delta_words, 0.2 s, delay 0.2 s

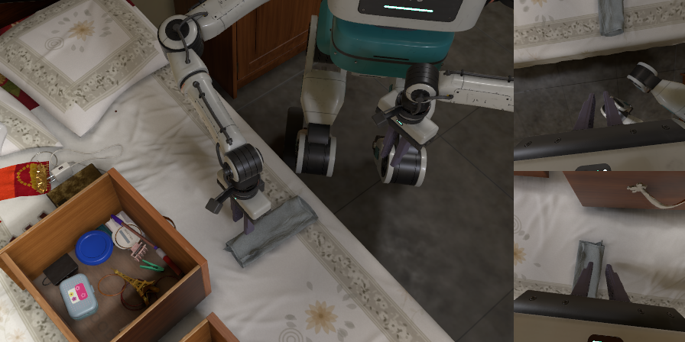R -5 1180 580, 0 100 0, -62 0 79, 31. L 334 1094 712, -1 100 0, -62 0 78, 20. Camera 1256, 2 85 52, 100 -2 0

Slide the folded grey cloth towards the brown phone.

R down 20 away 1 tipaway 0 L right 0 tipaway 0
